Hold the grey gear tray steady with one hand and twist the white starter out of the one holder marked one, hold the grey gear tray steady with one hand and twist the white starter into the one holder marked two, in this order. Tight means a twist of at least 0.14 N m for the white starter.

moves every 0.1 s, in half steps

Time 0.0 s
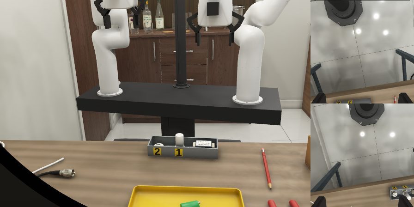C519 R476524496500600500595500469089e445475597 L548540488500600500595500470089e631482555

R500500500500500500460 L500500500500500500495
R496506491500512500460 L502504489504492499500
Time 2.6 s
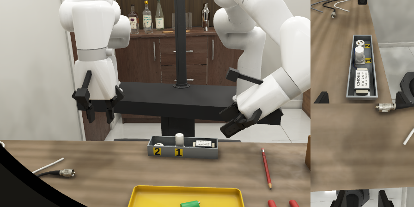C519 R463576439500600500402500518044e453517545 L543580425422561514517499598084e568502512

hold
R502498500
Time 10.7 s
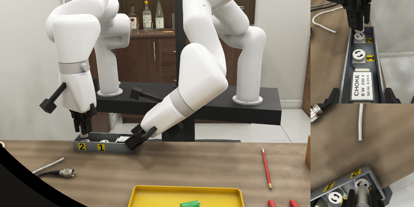C519 R449585442500600501422499563019e451512548 L484592437422561514518500598060e549508523

R502506500
hold
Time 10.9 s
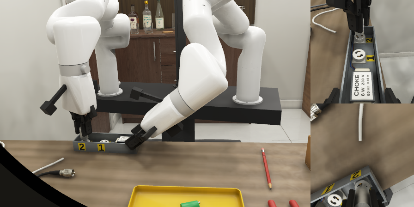C519 R449586442500600500422500563019e451511548 L484592437422561514518500598060e549508523

hold
hold
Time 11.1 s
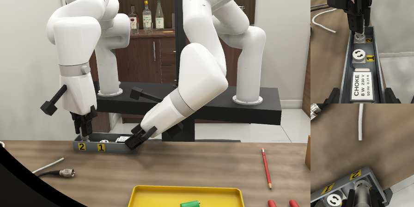C519 R449586442500600500422500563019e451511548 L484592437422561514518500598060e549508523

hold
R500502498
R500506498
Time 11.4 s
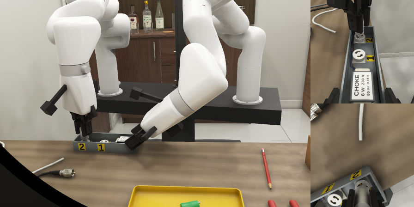C519 R449586442500600500422500563019e451511548 L484592437422561514518500598060e549508523

R500508500
R500508500
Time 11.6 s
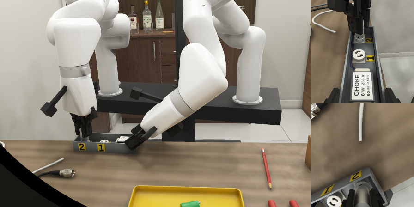C519 R449587442500600500422500563019e451512548 L484592437422561514518500598060e549508523

R500506500
R500506500
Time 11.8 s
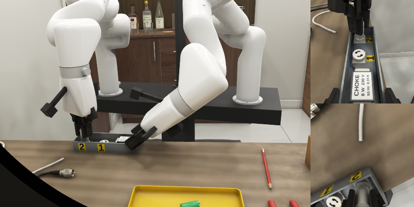C519 R449587442500600500422500563019e451512548 L484592437422561514518500598060e549508523

hold
hold
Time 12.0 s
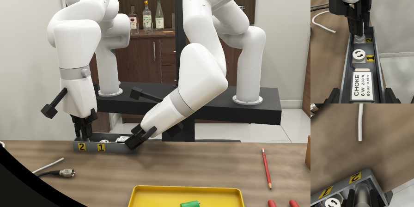C519 R449588442500600500422500563019e451512548 L484592437422561514518500598060e549508523

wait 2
R500500500
R500502500500504500500
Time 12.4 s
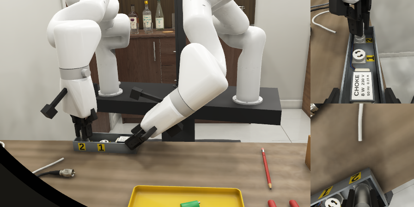C519 R449588442500600500422500563019e451512548 L484592437422561514518500598060e549508523

R500502500500524500500
R500502500500550500500
